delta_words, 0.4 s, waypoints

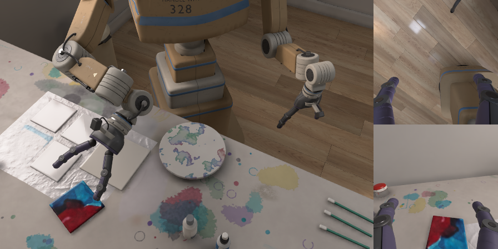R -261 698 376, -57 28 -77, -79 9 61, 126, tips 0 -74 146, 0 74 147. L 406 934 736, 0 100 0, -96 0 -28, 126, tips 0 75 146, 0 -74 147. Camera 1588, 0 79 61, 100 0 0

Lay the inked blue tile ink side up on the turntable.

R left 1 down 6 tipaway 0t500500500i500500500 L right 1 down 8 away 1 tipaway 0
